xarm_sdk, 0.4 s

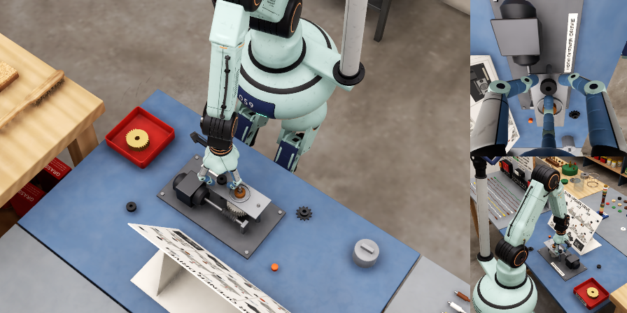R 345 99 107, 1 0 -100, -85 53 -1, 38, tips 0 -27 146, 23 13 146, -23 14 146. Base. Camera 1095 720 1711, -43 -33 -84, -60 80 0
arm.set_servo_cartesian([344.9, 99.0, 107.4, -179.6, 0.5, -121.9])
arm.set_gripper_position(228)
arm.move_thumb(0.0, -27.3, 146.2)
arm.move_index(23.5, 13.2, 146.4)
arm.move_middle(-23.4, 13.5, 146.5)
base.move(0.0, 0.0, 0.0)

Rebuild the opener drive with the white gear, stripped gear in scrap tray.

arm.set_servo_cartesian([345.1, 98.9, 107.6, -179.3, 0.2, -87.5])
arm.set_gripper_position(147)
arm.move_thumb(0.0, -20.2, 146.2)
arm.move_index(16.8, 9.8, 146.4)
arm.move_middle(-16.6, 9.7, 146.5)
base.move(-0.2, -0.1, 0.0)
